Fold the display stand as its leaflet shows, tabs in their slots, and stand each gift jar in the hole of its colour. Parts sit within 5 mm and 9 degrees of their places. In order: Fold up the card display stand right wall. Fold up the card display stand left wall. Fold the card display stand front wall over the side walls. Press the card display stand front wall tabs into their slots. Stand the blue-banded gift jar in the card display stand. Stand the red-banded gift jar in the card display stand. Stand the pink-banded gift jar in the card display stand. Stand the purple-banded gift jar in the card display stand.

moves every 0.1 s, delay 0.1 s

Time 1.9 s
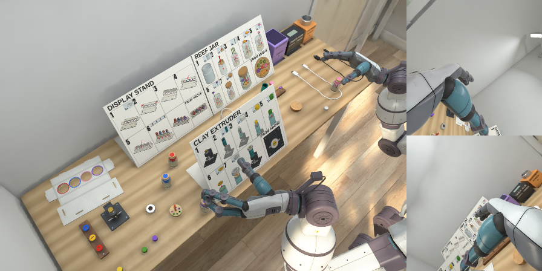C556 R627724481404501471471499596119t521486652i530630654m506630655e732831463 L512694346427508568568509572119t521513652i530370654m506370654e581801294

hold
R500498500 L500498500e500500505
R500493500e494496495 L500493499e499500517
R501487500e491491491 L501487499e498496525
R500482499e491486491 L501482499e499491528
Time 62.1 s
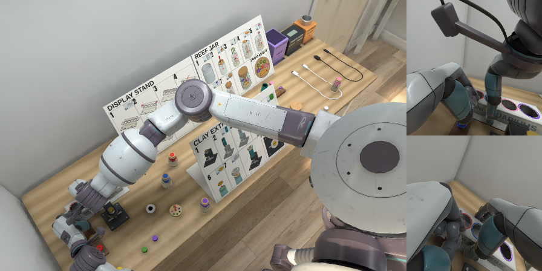C556 R386791369500600500429500571076t521510653i530608655m506605655e491692412 L380785356495569573592531477000t529446600i527444652m508446593e498783247

R499500500i500498500 L501509501i500506497
R499490500 L500499499i500505497
R499477500 L500485496i501508496
R499467500e503479506 L500468489
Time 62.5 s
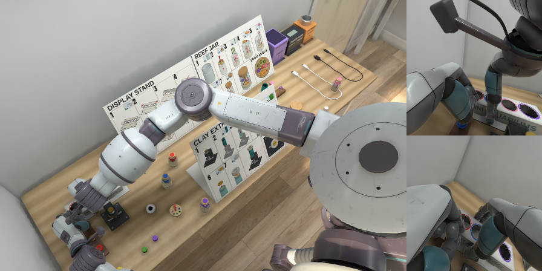C556 R385786369500600500430500571076t521510653i530606655m506606655e492689413 L380783356495569572593530477000t529445600i527448650m508446593e498783247

R501464500e503477505 L502456482i501505498
R502461501e504476506 L503454477i499497502
R501462501e504478506 L503458478i499494503
R500476501 L501474486i499496502
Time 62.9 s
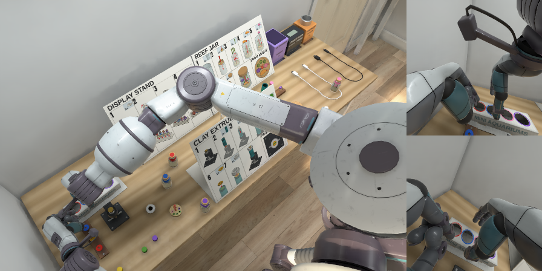C556 R386770369500600500429500571076t521510653i530606655m506606655e493679416 L381764347495569572593530477000t529445600i527445652m508446593e494779240

R500492500 L500491495i500498501
Li500498501
L499500500i500499500
hold
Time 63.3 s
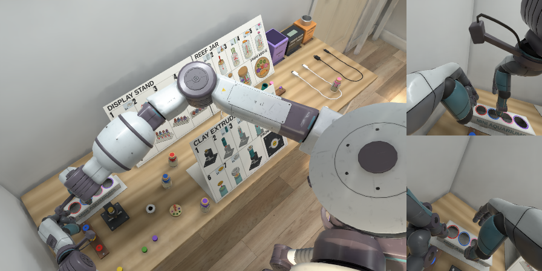C556 R386768369500600500429500571076t521510653i530606655m506606655e494678416 L381762346495569572593530477000t529445600i526440654m508446593e494778239

hold
R501500499 Li500499500
R501500499
hold
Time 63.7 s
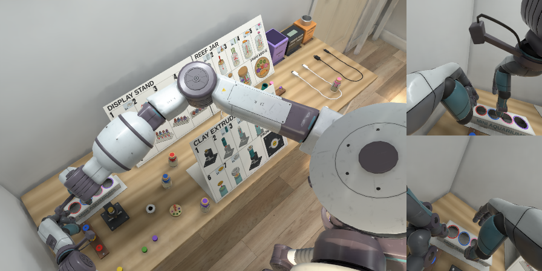C556 R386768369500600500429500571076t521510653i530606655m506606655e494678416 L381762346495569572593530477000t529446600i526440654m508446593e494778239

hold
Lt501499500i499498501
Lt500499512i498487504m500500506
Lt497510536i498471505m499493528
R501501500 Lt494540551i502446502m498463553
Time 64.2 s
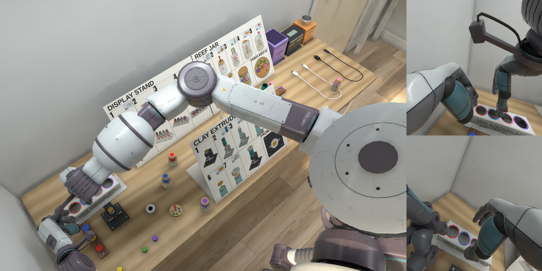C556 R386768369500600500429500571076t521510653i530606655m506606655e494678416 L381762346495569572593530477000t529446616i524428657m509446605e494778239

Lt493562537i504449498m497436549
Lt496552515i505466497m498442527
Lt498530499i503479495m501468506
Lt499512497m501482500
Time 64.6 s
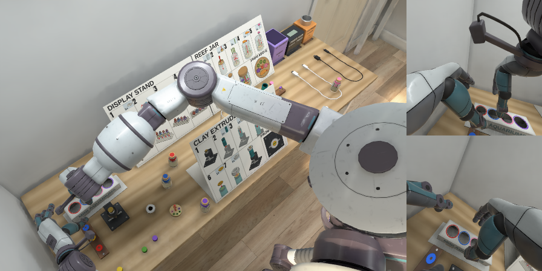C556 R386768369500600500429500571076t521510653i530606655m506606655e494678416 L381762346495569572593530477105t522506654i529379656m505383654e494778239

hold
hold
Lt500501500m500498500
hold
hold
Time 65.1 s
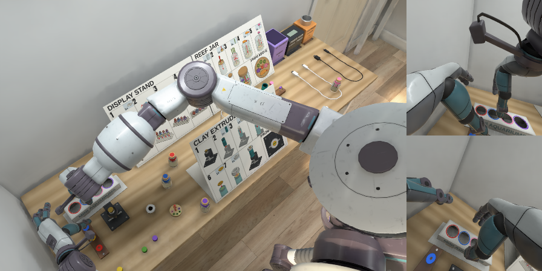C556 R386768369500600500429500571076t521510653i530606655m506606655e494678416 L381762346495569572593530477119t521514652i529370653m506370654e494778239

hold
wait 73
R501497502 L503500502t500495501i500503501m500501500
R506481511500501502500t500503500i500496500m500496500 L519501509500498498500t500491501i500507501m500505500
R511464522500503503500t500502500i500498500m500499500e515476523 L537503517500495496500t500489501i500510501m500508500
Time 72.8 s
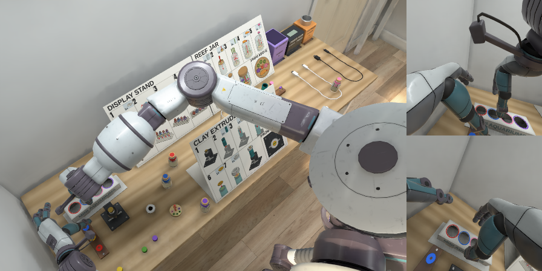C556 R386768369501600500429500571076t521510653i530606655m506606655e494678417 L381762346495569572593530477119t521513652i529371654m506370654e494778239

R515454529500503504500t500508500i500495500m500497500e520470528 L548503522500494495500t500490500i500510500m500510500
R517453530501503503500t500502500i500499500e521472527 L550502523500494495500t500490500i501510500m500510500
R516455529501503503500t500503500i500497500m500498500e522473526 L548503522499495495500t500490500i501510500m500510500
R513457527500503503500t500499500i500501500e522475524 L546505521499495494500t500493500i500510500m500510500
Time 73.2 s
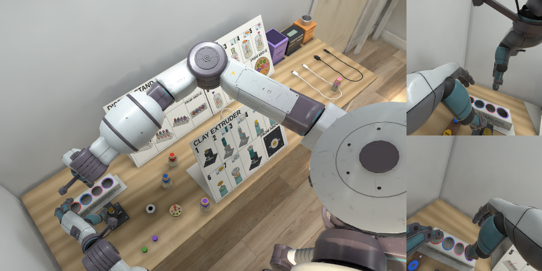C556 R392750380495600501432496574066t522515653i530602655m506603655e502667428 L399763354494569572596524485095t521498653i530385655m506381654e504786244

R513456527500503503500t500499500e523477523 L546504521499495494500t500493500i500505500m500511500
R514454528501503503500i500501500e524475521 L547503523500495494500t500495500i500505500m500505500
R516454529501503503500e525477520 L548502523500495495500t500495500i500505500m500505500e526514521
R516458528501503503500e525481520 L549505522499495494500t500499500i500501500m500501500e516510508
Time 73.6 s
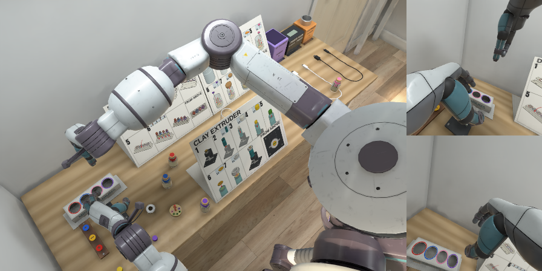C556 R398729393489599503436491577067t522514653i530602655m506602655e514654440 L421765364494570571599515493074t521489653i530395655m506394654e519796255

R514453528501503504500e526479518 L547502522499494495500t500493500i500504500m500503500e511505505
R514456527501503503500e525481517 L547505521499494494500t500499500i500501500e507503502
R515458528501503503500e526483516 L547504522499495494500t500496500i500504500e501500500
R516460529501503503500e527485517 L547503522499496494500t500502500i500499500m500501500e501500503
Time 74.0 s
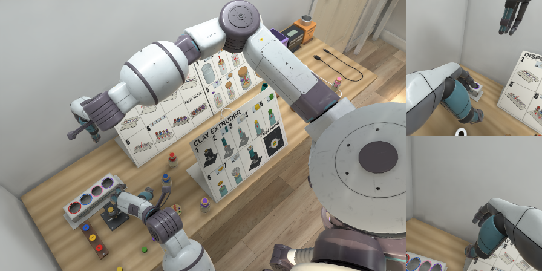C556 R403712404484599504440487579067t521514653i530602655m506602655e523648446 L438766372493571570600508501067t522484653i530398655m506396654e523798256

R519465530501503503500e528488517 L547503522500495494500i500499500e501501508
R520469531501503503500e529490518 L544504521500495495500e500501510
R522473532501503503500e531493519 L528502513499497497500e499500507
R524477532500504504500e532496520 Le499500504
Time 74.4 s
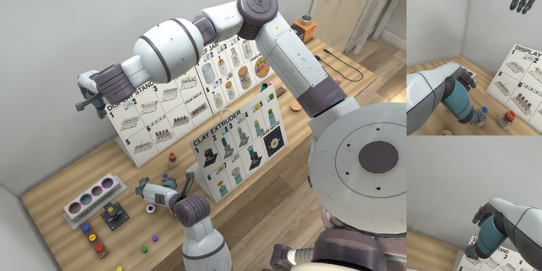C556 R412695418479597507445482581067t521514653i530602655m506602655e539642456 L460767382492571570599501510068t521486653i530398655m506397654e524798259

R526482533500505505500e533499520
R528487533500507506500e535502521
R530489535500508507500e536505521
R530493533500508506500e534507519
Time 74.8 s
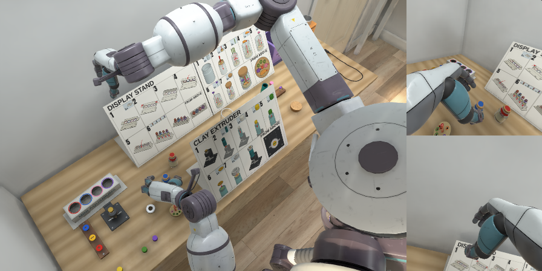C556 R423687432471595509454478586067t521514653i530602655m506602655e554642465 L460767382493572569600500510068t521486653i530398655m506397654e523798260

R520498521500505503500e522505512
hold
R498500499
hold
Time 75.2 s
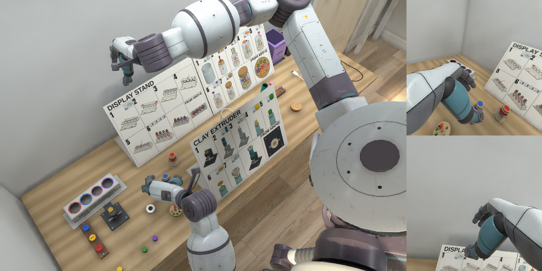C556 R430686440467594510460476588067t521514653i530602655m506602655e559644468 L461767382493572569600500510068t521486653i530398655m506397654e523798260

hold
hold
R501499501 L502499502
R501499501
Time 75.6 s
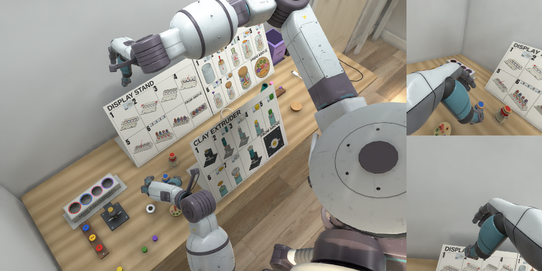C556 R429686440468594511460476588067t521514653i530602655m506602655e559644468 L460767382493572569600500510068t521486653i530398655m506397654e523798259

hold
hold
hold
hold
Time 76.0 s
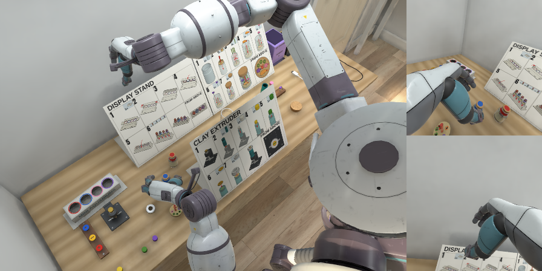C556 R430686440468594511460476588067t521514653i530602655m506602655e559644468 L461767382493572569600500510068t521486653i530398655m506397654e523798260

L500508505t500496500i500504500m500503500e492497494
L499517510t500493500i500507500m500507500e486494489
L497522512t500490500i500510500m500510500e492497492
R499500500 L498522512t500489500i500510500m500510500e502501498
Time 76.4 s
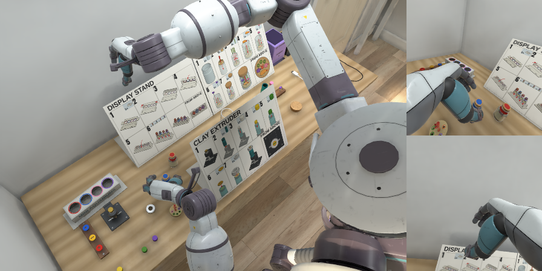C556 R430686440468594511460476588067t521514653i530602655m506602655e559644468 L460772385493572569599500510058t521481653i530403655m506402654e520797258

L499520510t500490500i500510500m500510500
L500515508t500491500i500510500m500510500
L500511505t500491500i500511500m500511500
L500507503t500491500i500511500m500511500
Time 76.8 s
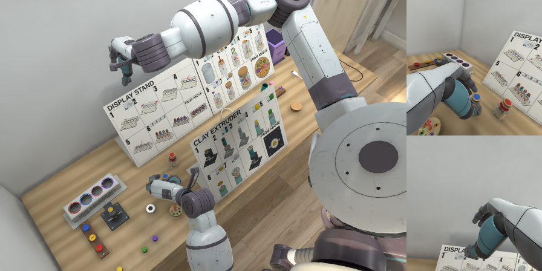C556 R430686440468594511460476588067t521514653i530602655m506602655e559644468 L460780389493572569600500510032t522469653i530417655m506416654e522797258

Lt500491500i500505500m500505500
L500502501t500499499m500500499
Lt500493497i500505498m500502498
Lt501487496i500509497m500505498
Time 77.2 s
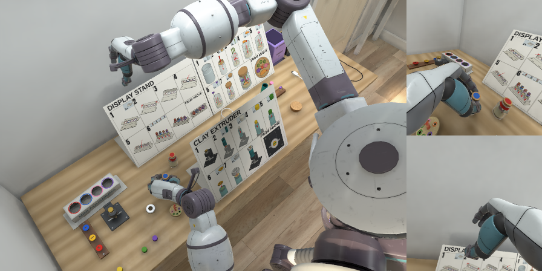C556 R430686440468594511460476588067t521514653i530602655m506602655e559644468 L460780389493572569600500510024t522466653i530423655m506420654e523798258

Lt501484496i500510497
Lm500506499
hold
hold
L500484500
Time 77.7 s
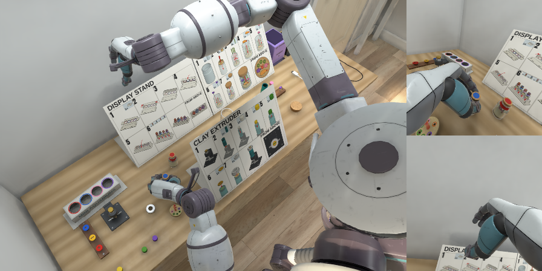C556 R430686440468594511460476588067t521514653i530602655m506602655e559644468 L460780389493572569600500510023t522465653i530423655m506420654e523798258

L500468500e482493511
L500458501e464484507
L499459500e461481506
L495461498e470484510
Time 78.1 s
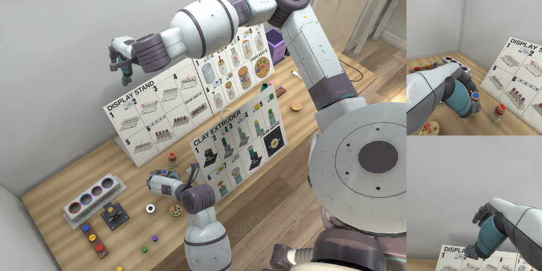C556 R430686440468594511460476588067t521514653i530602655m506602655e559644468 L460768390493572569599500510022t522465653i530423655m506421655e511793261

L491467497500501500500e479488509
L479478493502501502500e489494500
L467488489503502505500e496498489
L458497485504502506500e497497478
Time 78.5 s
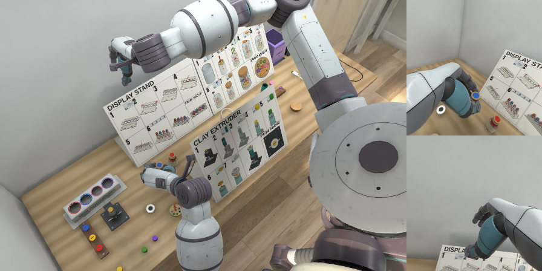C556 R430686440468594511460476588067t521514653i530602655m506602655e559644468 L453756388492571570600502509022t522465653i530423655m506421655e506790262

L453500484505502507500e494494472
L451503483505502507500e493493470
L451504483505501507500e493493472
L451503483505501507500
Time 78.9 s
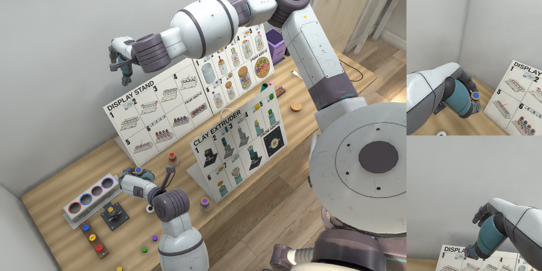C556 R430686440468594511460476588067t521514653i530602655m506602655e559644468 L436756382489566574599510506022t522465653i530423655m506421655e503787253

L451503483505502507500
L451503482505501508500
L451503482505501508500e492490481
L451504483505501507500e490488482
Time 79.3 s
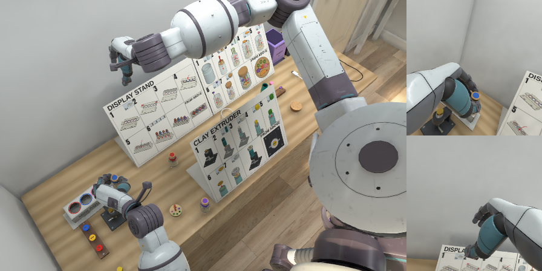C556 R430686440468594511460476588067t521514653i530602655m506602655e559644468 L415756375484560578598519505022t522465653i530423655m506421655e500783244

L451503483505501507500
L451504483505502507500
L454504484505502507500
L470502489
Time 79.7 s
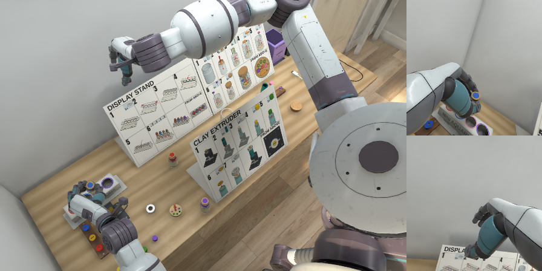C556 R430686440468594511460476588067t521514653i530602655m506602655e559644468 L392757368481552583595530503022t522465653i530423655m506421655e493776236

hold
L500500500
hold
L500501501
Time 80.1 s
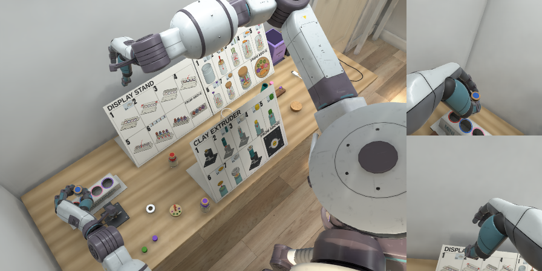C556 R430686440468594511460476588067t521514653i530602655m506602655e559644468 L387758366480550584595532503022t522465653i530423655m506421655e492775236

L500511502500499500500
L500520503499499500500
L500524502e505505500
L500520500e504503498
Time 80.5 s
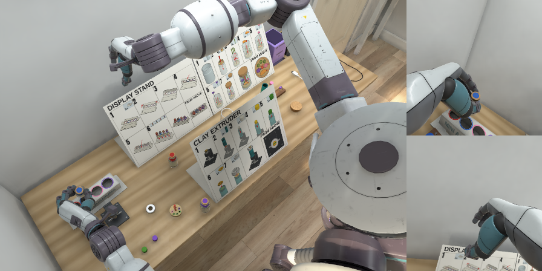C556 R430686440468594511460476588067t521514653i530602655m506602655e559644468 L387762367479551584595532504022t522465653i530423655m506421655e494777238

L501517498e506504498
L502514498e506505499
L503510497e505504498
L504508497e505503497
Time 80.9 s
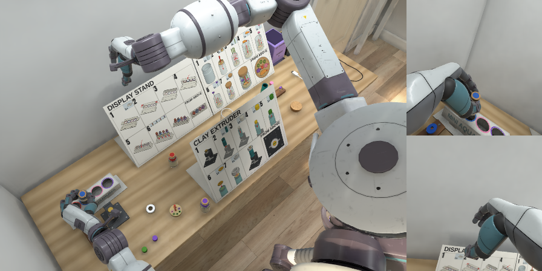C556 R430686440468594511460476588067t521514653i530602655m506602655e559644468 L387769366479551583595532504022t522465653i530423655m506421655e496779237

L504504496e505502496
L504502496499500499500e502499496
L500501500495500494500e489490497
L495500505490500490500
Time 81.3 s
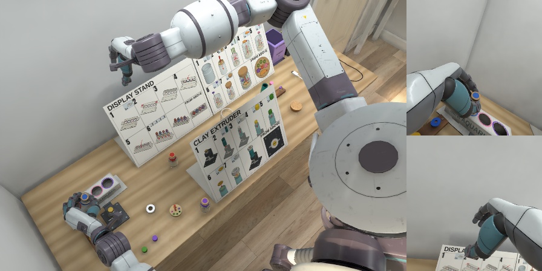C556 R430686440468594511460476588067t521514653i530602655m506602655e559644468 L389772365479551583595532504022t522465653i530423655m506421655e498780235

L491500508487501488500
L491501509486501487500
L491502508486500487500
L492505508487500488500
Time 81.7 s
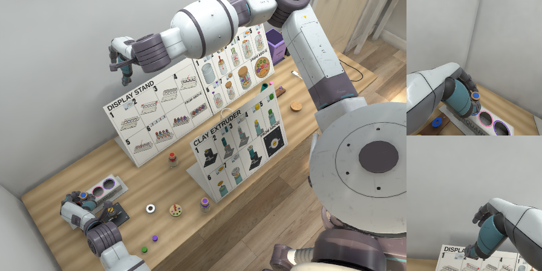C556 R430686440468594511460476588067t521514653i530602655m506602655e559644468 L386773368491569572599514499022t522465653i530423655m506421655e483768239

L494508506491500492500
L497511504495500496500
R500500500 L498512501i499510496m500506497
L499508500
